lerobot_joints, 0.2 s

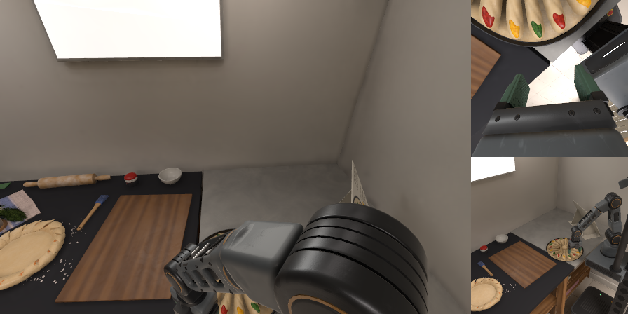R joints -47 8 134 0 40 84, 272 231 132, -1 -1 -100, -60 -80 1, 80. Torso joints 590. Base. Camera 29 158 739, 84 -8 -54, -9 -100 0
{"j1.pos": -47.4, "j2.pos": 7.6, "j3.pos": 133.6, "j4.pos": 0.1, "j5.pos": 39.5, "j6.pos": 83.8, "grip.pos": 85, "t1.pos": 590.4, "forward.pos": 0.0, "left.pos": 0.0, "turn_left.pos": 0.0}

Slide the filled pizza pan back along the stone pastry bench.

{"j1.pos": -48.9, "j2.pos": 14.7, "j3.pos": 133.6, "j4.pos": 0.3, "j5.pos": 32.2, "j6.pos": 85.2, "grip.pos": 85, "t1.pos": 590.4, "forward.pos": 0.1, "left.pos": 0.0, "turn_left.pos": 0.0}
